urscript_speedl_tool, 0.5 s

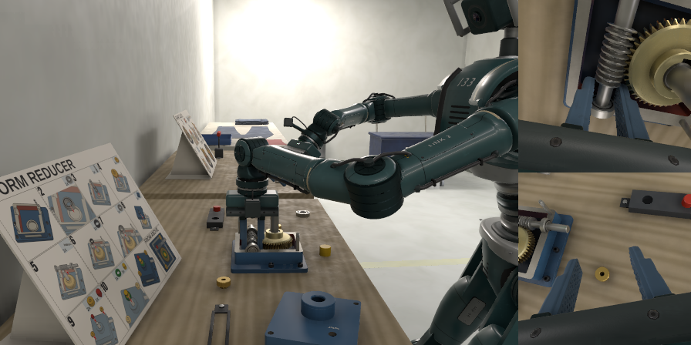R 56 253 1180, -64 71 -29, -42 -1 91, 53. L -13 349 925, 0 100 1, 100 0 3, 23. Base. Camera 392, 0 20 98, 100 -1 0

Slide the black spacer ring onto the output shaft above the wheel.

speedl(in_tool([0.000, 0.000, 0.000, 0.00, 0.00, 0.00]), a=5) # right
rq_move(131) # right
speedl(in_tool([0.001, 0.000, -0.059, 0.00, 0.00, 0.00]), a=5) # left
rq_move(201) # left
set_base([0.000, 0.000, 0.000])
